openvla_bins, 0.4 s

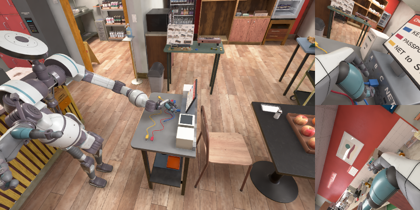R -326 130 416, 94 15 -31, -33 59 -74, 119, tips 21 -14 152, 30 130 154, 6 130 155. L 161 37 1416, 84 51 19, -21 62 -76, 20, tips 22 -30 153, 23 -85 155, 9 -54 93. Base. Camera 1023, -6 -76 -65

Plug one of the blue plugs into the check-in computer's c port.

128 128 128 128 128 128 255 128 128 128 128 128 128 128 128 128 125 131 131 134 129 126 28 128 126 128 128 130 128 128 128 128 128 128 128
